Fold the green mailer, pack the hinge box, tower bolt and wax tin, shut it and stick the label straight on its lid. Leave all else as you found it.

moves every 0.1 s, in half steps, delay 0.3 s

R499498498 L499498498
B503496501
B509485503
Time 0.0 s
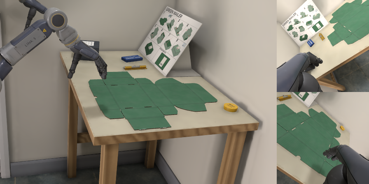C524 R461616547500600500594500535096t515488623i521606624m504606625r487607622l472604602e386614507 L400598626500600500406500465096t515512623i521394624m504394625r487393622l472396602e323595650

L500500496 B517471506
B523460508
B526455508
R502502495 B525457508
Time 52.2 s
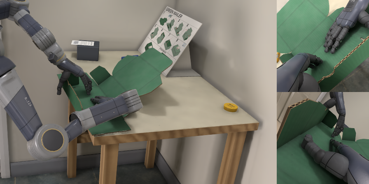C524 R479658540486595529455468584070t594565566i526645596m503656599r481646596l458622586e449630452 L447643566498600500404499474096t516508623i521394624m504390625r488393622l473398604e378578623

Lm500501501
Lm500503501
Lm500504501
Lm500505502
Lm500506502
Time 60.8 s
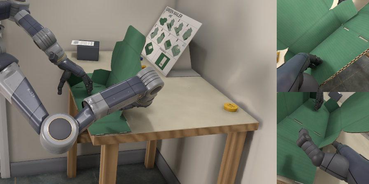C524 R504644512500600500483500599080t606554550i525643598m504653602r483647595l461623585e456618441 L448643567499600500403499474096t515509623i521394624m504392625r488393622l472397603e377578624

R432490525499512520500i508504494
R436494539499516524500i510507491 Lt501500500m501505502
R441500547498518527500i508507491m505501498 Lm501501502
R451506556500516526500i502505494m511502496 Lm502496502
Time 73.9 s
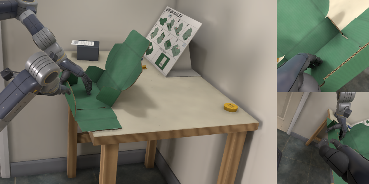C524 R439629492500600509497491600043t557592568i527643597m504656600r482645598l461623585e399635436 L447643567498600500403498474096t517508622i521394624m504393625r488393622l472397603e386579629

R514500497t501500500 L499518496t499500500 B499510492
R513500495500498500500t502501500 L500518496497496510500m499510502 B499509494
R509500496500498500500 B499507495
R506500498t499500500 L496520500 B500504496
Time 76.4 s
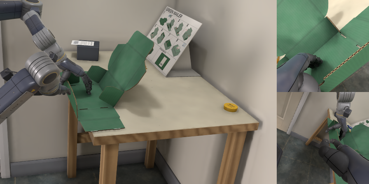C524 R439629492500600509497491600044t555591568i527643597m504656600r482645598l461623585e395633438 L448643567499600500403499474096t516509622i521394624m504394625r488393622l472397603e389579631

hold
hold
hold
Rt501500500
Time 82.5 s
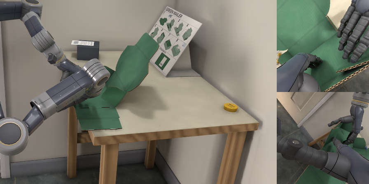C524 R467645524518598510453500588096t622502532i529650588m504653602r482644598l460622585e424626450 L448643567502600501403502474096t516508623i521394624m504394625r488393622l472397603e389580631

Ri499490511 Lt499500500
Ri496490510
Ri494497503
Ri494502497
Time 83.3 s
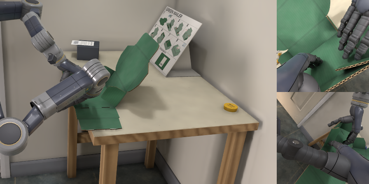C524 R467645524518598510453500588096t622502532i523639601m504653602r482644598l460622585e424626450 L448643567502600501403502474096t515508623i521394624m504394625r488393622l472397603e389580631

Ri511501498
Ri510496505 Lt501500500
Ri507494508
Ri504494508
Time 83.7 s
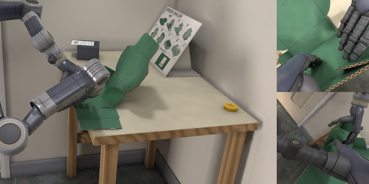C524 R467645524518598510453500588096t622502532i527649589m504653602r482644598l460622585e424626450 L448643567502600501403502474096t515508623i521394624m504394625r488393622l472397603e389580631

Ri501490511
Ri497493509
Ri495494507
Ri493497502
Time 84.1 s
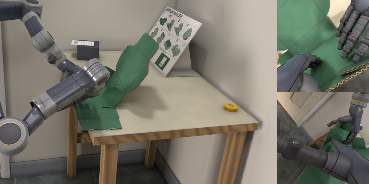C524 R467645524518598510454500589096t622502532i531646594m504653602r482644598l460622585e424626450 L448643567502600501403503474096t516508623i521394624m504393625r488393622l472397603e389580631

Ri494504494 Lm501512502
Ri496504495
Ri501504495
Ri508504495
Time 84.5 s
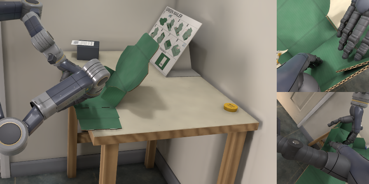C524 R467645524518598510453500588096t622502532i522637604m504653602r482644598l460622585e424626450 L448643567502600501403502474096t516508623i521394624m504394625r488393622l472397603e389580631

Ri511504495 Lt500499500
Ri511504495
Ri511503495
Ri507503495
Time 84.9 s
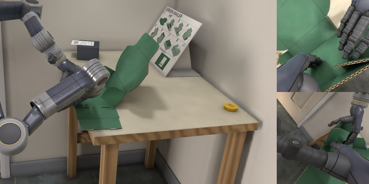C524 R467645524518598510453500588096t622502532i524640602m504653602r482644598l460622585e424626450 L448643567502600501403502474096t516509623i521394624m504394625r488393622l472397603e389580631

R498498501i504504495 Lm500511503
R498488501501502504500i501504495e507490497
R499472503503504507500i497504495e514484497
R504454505507510512500i492504494e520480501
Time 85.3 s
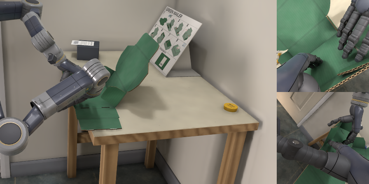C524 R468645524518598509454500589096t622502532i530641600m504653602r482644598l460622585e424626450 L448643567502600501403502474096t515508623i521394624m504394625r488393622l472397603e389580631

R508440503509514518500i490504494 Lt501500500
R513442488506518519500i495500499
R518452469503522518500i501498503 Lm501511502
R525472443500524515500i505497504
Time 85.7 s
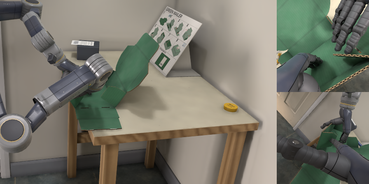C524 R468636525510599513461492592096t622502532i524646593m504653602r482644598l460622585e428622450 L448643567502600501403503474096t515508623i521394624m504394626r488393622l472397603e389580631

R532494423496526512500i504498503
R533524426495524509500e478500472 Lm500511501
R530550441495520504500
R524568458496514501500
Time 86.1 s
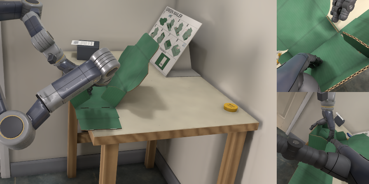C524 R473629513500599512480488597096t622502532i526644596m504653602r482645598l460622585e427619446 L448643567503600501403503474096t516509623i521394624m504394626r488393622l472397603e389580631

R519578473498510501500
R510572487500506500500
R503558497
R500544500 Lm501510502
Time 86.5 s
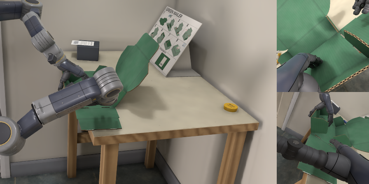C524 R479643503499599510492490599096t622502532i526644597m504653602r482645598l460622585e421624444 L448643567502600501403502474096t515509623i521394624m504394625r488393622l472397603e389580631

R498534501
R498524501e495504498
R498520501m500495506
R499516503494500500500i501497504m501490511r500497504 Lt501499500
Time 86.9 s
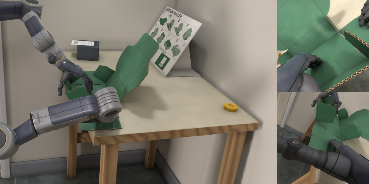C524 R480654502499599513493487599096t622502532i526645595m504657598r482646596l460622585e417628446 L448643567502600501403502474096t515509623i521394624m504394625r488393622l472397603e389580631

Ri501495506m501489512r501495506
Ri501492508
Ri501493508m500489512r500494507
Ri500493507m500491510r500494507
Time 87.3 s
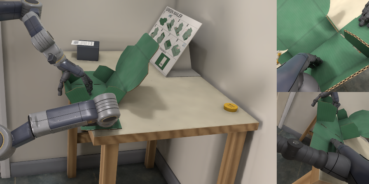C524 R480654502500599515493485599096t622502532i527645595m505656598r483646596l460622585e416629445 L448643567502600501403502474096t516508623i521394624m504393625r488393622l472397603e389580631

Ri500493508m499492510r499495506
R497516499i499493507m499492509
Ri499494506m499492509r498496504 Lm500511502
Ri499496504m499490510r498500499 Lm500511503
Rm499490511r498503495
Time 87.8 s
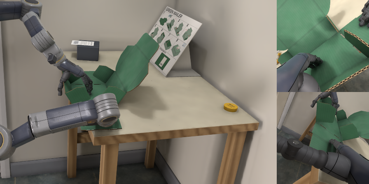C524 R480654503500599516493484598096t622502532i527643597m505655600r483644598l460622585e416629445 L448643567502600501403502474096t516508623i521394624m504393625r488393622l472397603e389580631

Ri500497503m499489511r499503495
Rm500489512r500502497
Ri501496504m500489512r502499501
Ri501496505r502498503
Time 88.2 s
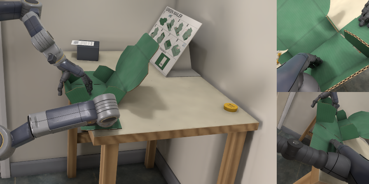C524 R480654502500599516493484598096t622502532i526644596m504656599r481647595l460622585e416629445 L448643567502600501403502474096t516508623i521394624m504393626r488393622l472397603e389580631

Ri501495506m501489512r501498503
Ri501494507r500499502
Ri501493507r500498503
Ri501493508r500497504
Ri500493507m500489512r500496505
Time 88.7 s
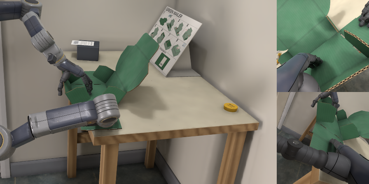C524 R480654502500599516493484598096t622502532i527644597m505656599r482645597l460622585e416629445 L448643567502600501403502474096t516508623i521394624m504394626r488393622l472397603e389580631

Rr500496505
Ri499496504m499489511r500496505 Lm501511501
Ri499496504m499490511 Lt500500501
Ri499497503r499499501
Rm498489511r499504495 Lt500499500m500511502
Rm498490510 Lt500498500
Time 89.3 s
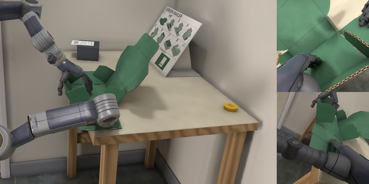C524 R480654502500599516493484598096t622502532i527643597m504655600r482645598l460622585e416629445 L448643567502600501403502474096t516509623i521394624m504393625r488393622l472397603e389580631

Rm499491510r500504495 Lm500512502
Ri500496505m499489512
R498516501m500489512r501500500 L493516499
R498518501i501495506r500499502 L493518499
R500518500487498501500i501493508m501489512 L492518497499498507500
R502518499486496501500i501492509r500499501 L491518493497496508500
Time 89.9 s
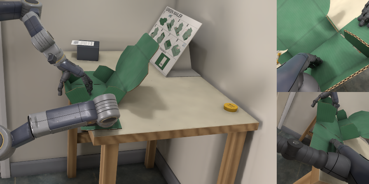C524 R480655502500599516493484598096t622502532i526644596m504656598r482649593l460622585e416629445 L448643567502600501403502474096t515508623i521394624m504393625r488393622l472397603e389581631

R504516499486496501500i501491510m501489512r500498502 L487518490497494508500m500512503
R504516499486494501500i501492508r500498503 L487518488t502500500
R503516497486494501500i500495506 L486518486497494510500m500514503
R503518497485494500500i500496504m500489512r501496504 L485516484497494510500t503500500
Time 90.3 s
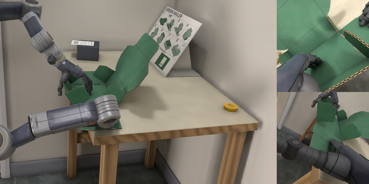C524 R480655502500599517491483598096t622502532i527645596m505657598r482647595l460622585e417628445 L448643566503600500404503472096t514508623i521394624m504392625r488393622l472397603e390581630

R503518497485494500500i499496504m499489512r500500499 L485516484497494510500t504500500m500516503
R503516497486494501500i499499501m499489512r500503496 L488516486497494510500m501517503
R503516497486494501500i499497503r501499500 L488516487497494510500
Ri499495505r501497503 L489516489m501518503e510498487
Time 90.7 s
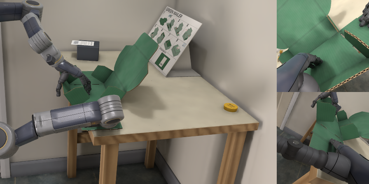C524 R481655502499599516487484598096t622502532i527645595m505657598r482646596l460622585e419627446 L446643565503600500405503469096t514508622i521394624m504391625r488393622l472397603e391582629

Ri499494506m500489512 L490514491t503501500e507498491
R499516498i500492509m501489512r500496506 L491510493497498510500
Ri501493508 L491504493m501517502
Ri502495507m502489512r499496505 L491498495
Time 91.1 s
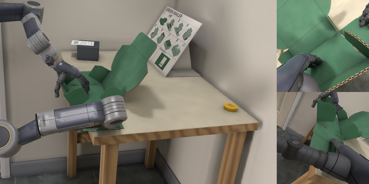C524 R482655502499599516485484598096t622502532i526645594m504657597r482647594l460622585e420626446 L446643564503600500406503467096t516508622i521394624m504392625r488393622l472397603e392581628

Ri502494507r499493508 L490494502499504507500t501500500
R497516499i501493508r499495505 L486492512499508503500m500506500
Rr498495505 L480494525501512497500t498502501m500495500
Rm500489512r498496504 L475498534502516495500t497503501m499488499
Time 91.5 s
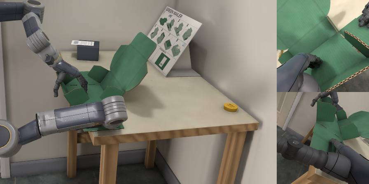C524 R482655502499599516485483597096t622502532i527645595m505657597r483647596l460622585e420626446 L444642563501600500406501467094t518509622i521394624m505405627r488393622l472397603e392580628

Ri500494506m500490511r498495505 L477502533502516495500m499487498e456494541
Ri500495505r498494506 L486510523500512496500t499501500m499491498e468492528
Rm500490511r498493507 L494516513499508498500e479504517
Ri500494506r499492508 L500520506m500498500e491510506
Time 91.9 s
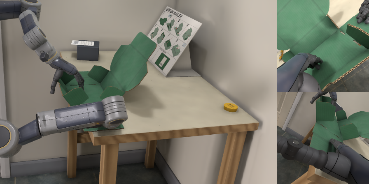C524 R482655502499599517485483597096t622502532i527644596m504656598r482646596l460622585e421626446 L439642569504600501403504478096t515512623i521394624m504398626r488393622l472397603e384579636

Ri500493508 L503518503
Ri501492508r500494507 L501518502
Ri501493508m502491510r500496506 L501520502
Ri502492508m503491510r501496505 Lt499499500
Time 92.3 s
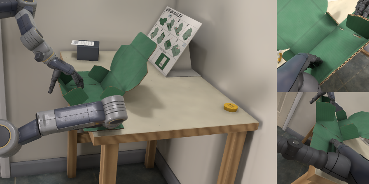C524 R482655502499599516485484597096t622502532i526644596m504656598r482645597l460622585e421626446 L439644571506600501402506481096t515513623i521394624m504394625r488393622l472397603e381580638

Ri503493508m504491510r502496505
Lm501498501
Rr502497503
Rr500500499 Lm501497502
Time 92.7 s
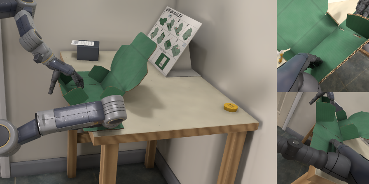C524 R482655502499599516485484598096t622502532i527644596m504656599r482645597l460622585e421626446 L439644571508600501402508482096t515512623i521394624m504395624r488393622l472397603e381580638

Ri501494506m502491510r499502496
Ri500496504m501491510r498501498 Lt500501500
Ri499497503m500490511r498498502 Lm500496501
Ri499496505m499490512r499498503 Lm500496501
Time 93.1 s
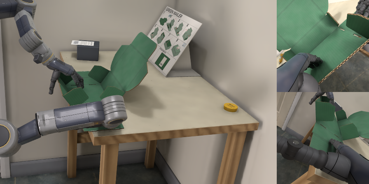C524 R482655502498599516486484598096t622502532i528645596m505657598r483647594l460622585e421626446 L439644571509600502402509481096t515512623i521394624m504395625r488393622l472397603e381581638

Ri498494507m499489512r500497504
Ri499492508m499489512r501496506 Li500507502m500502501r500503500l500503502
Ri499493508r502496506 L503516503i500517501m500511500r500512500l500510505
Ri500492508m500489512r503495507 L505516502497500510500m500512500
Ri501491510m501489512r504495506 L505514502498500512500i500511500m500513501r500511500l500510504
Ri501490511m502489512r503499501 L501514502497502514500m500514501r500511500l500506502
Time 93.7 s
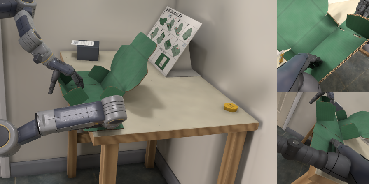C524 R482655502499599516485484598096t622502532i526644595m504656598r481646596l460622585e421626446 L439644571509600502402509481096t515513623i521401626m504396625r488397622l472400605e381581638

Ri501490510r503503496 L501514502497502514500i500508501m500514501r500510500
Ri500492509r502504495 L503514501497500514500r500504500l500503500
R497518499485498500500i500494507m500489512r500504494 L503514501497500514500m500513500r500503500
Ri500494506r498500499 L501516502497500514500t500498501i500501500m500507501r500499500l500501500
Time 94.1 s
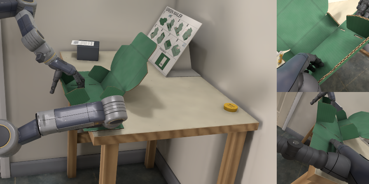C524 R482655502499599517485483598096t622502532i527644596m505656598r484647596l460622585e421626446 L441644572505600501402505483093t515513623i521409625m504402625r488412622l472411609e381580638

Ri500498502m499489512 L501516502t501487504i500506501m500502501l500499500
Ri500501499r498500500 L503516501499498513500t501473505i499512500m500504501r500499500
Ri500499501m500489512r498503495 L505516502499498513500t501462504i499518499m500507500
Rr497504495 L505516502499500513500t501469501
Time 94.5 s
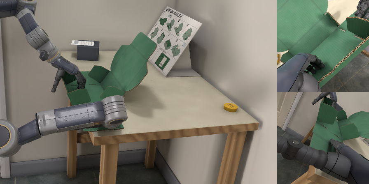C524 R482655502499599516485484598096t622502532i527645595m504657598r483647595l460622585e421626446 L442643572502600500401502483086t515511623i521412625m504409625r488413622l472412609e381579638

Ri501500500m501489512r497503495 L501516502499500513500t501476498i499520498m500508500r500506500l500505500
Ri501497503m502489512r497503494 L499516503499500513500t501486496i500519497m500508499r500508500l500507500
Ri501495505m502489512r501497504 L498516501499500513500t502476488i499536494m501526497r500513500l500512500
Ri501494506m502489512r502495507 L500516500499498513500t501485493i500526497m500523499r500518500l500517500
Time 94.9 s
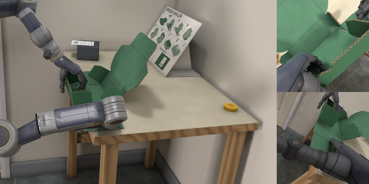C524 R482655501499599516485484598096t622502532i527646593m504658596r481650592l460622585e420626446 L444643572498600499401498483044t515477627i521419625m504416625r488413622l472412609e382578637

Ri501491511m502490512r502494508 L501514502t500494496i500510500m500518501r500522500l500522500
Ri501493508m502491510r502496505 L503512503499498509500t500499499i501497503m500503502l500516500
Ri501495507m501493509r502494508 Lt500501499i500493502
Ri500492509r503493509 L499510503t500502500i500494502m500496502
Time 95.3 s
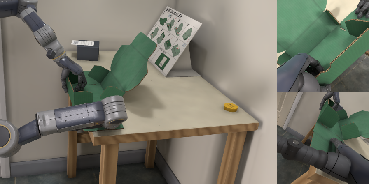C524 R482655501499599516485484598096t622502532i527646593m504658596r481648594l460622585e421626446 L444643572493600499402493483013t516473624i520451621m504438623r488425622l472428609e383578636

Ri499492509m500495507r503491510 Lt499502500i500493502
Ri498491510m500494508r502494507 Lt499503501i501493503
R497516499m499493509r502497503 Lt499503501
R497512499i497491509m499491510 L498510501499500503500t500503500i501493503m500496503
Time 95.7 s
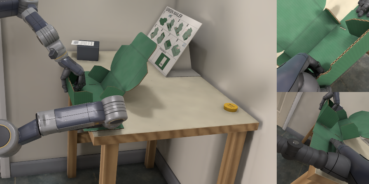C524 R482655502499599516485484598096t622502532i528645595m505657597r482646596l460622585e421626446 L445643572491600499402491483018t516477624i520449622m504440622r488443622l472441609e384578636

R497506499i497492508m499489512r501498501 Lt500502500
R497498499r501497503 Lm500495503
R499488498i499493508m500489512r501497503 Lt500501500
R500472500492498501500i500494506m502489512r500499502 Li500492503
